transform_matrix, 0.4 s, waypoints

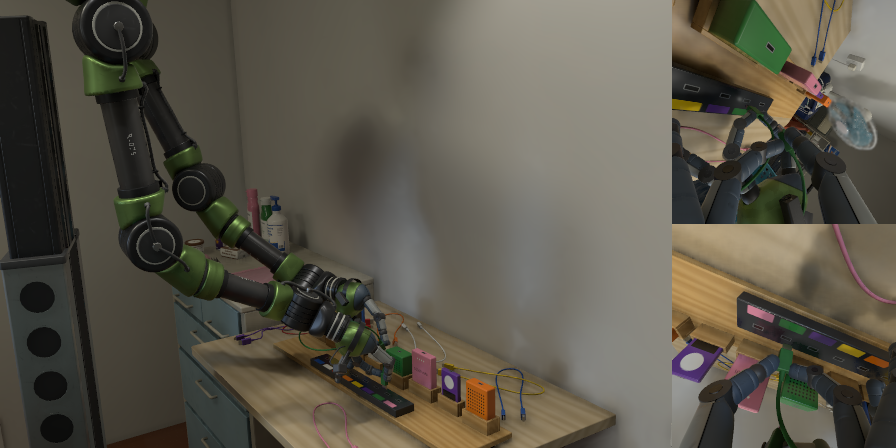R 549 -167 78, 52 15 -84, -65 71 -27, 53, tips 0 -13 144, 12 103 128, -12 11 143. L 558 -132 145, 33 -72 -61, 59 -35 73, 46, tips 0 9 152, 12 -103 129, -12 -6 145. Base. Camera 161 -1550 748, 21 95 -23, 97 -23 -5
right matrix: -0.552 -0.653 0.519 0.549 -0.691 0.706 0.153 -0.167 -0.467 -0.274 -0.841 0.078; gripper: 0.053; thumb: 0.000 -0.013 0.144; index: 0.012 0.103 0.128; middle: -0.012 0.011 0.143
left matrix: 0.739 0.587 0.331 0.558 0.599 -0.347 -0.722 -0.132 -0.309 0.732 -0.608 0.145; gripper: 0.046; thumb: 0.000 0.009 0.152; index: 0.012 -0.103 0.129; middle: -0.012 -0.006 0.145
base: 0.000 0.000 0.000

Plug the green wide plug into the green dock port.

right matrix: -0.512 -0.673 0.534 0.552 -0.684 0.695 0.220 -0.172 -0.519 -0.253 -0.817 0.065; gripper: 0.038; thumb: 0.000 0.011 0.131; index: 0.012 0.104 0.128; middle: -0.012 -0.016 0.128
left matrix: 0.740 0.586 0.330 0.559 0.597 -0.347 -0.723 -0.132 -0.309 0.733 -0.606 0.145; gripper: 0.032; thumb: 0.000 0.000 0.149; index: 0.012 -0.104 0.129; middle: -0.012 0.003 0.140
